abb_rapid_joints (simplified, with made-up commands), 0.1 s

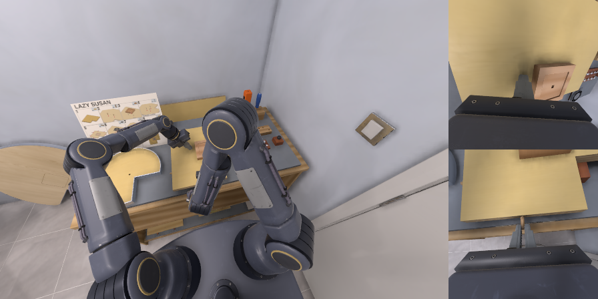R joints -45 55 5 130 -110 45 153, 350 17 57, 57 0 -82, 0 -100 0, 6. L joints 9 67 30 63 -27 56 20, 612 45 73, 1 -43 -90, 2 -90 43, 0. Torso joints 553. Base. Head -14 52. Camera 42 -17 740, 60 -15 -79, -24 -97 0
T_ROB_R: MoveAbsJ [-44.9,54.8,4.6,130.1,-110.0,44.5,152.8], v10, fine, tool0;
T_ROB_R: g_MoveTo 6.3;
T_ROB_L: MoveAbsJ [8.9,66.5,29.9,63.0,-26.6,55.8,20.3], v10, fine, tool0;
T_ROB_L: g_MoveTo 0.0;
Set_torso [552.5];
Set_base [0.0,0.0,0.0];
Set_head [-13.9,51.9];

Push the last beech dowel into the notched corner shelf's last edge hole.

T_ROB_R: MoveAbsJ [-43.8,55.1,4.0,128.9,-110.8,43.8,151.8], v60, fine, tool0;
T_ROB_R: g_MoveTo 0.0;
T_ROB_L: MoveAbsJ [8.9,68.0,29.2,62.6,-27.2,55.0,20.1], v100, fine, tool0;
T_ROB_L: g_MoveTo 0.3;
Set_torso [551.4];
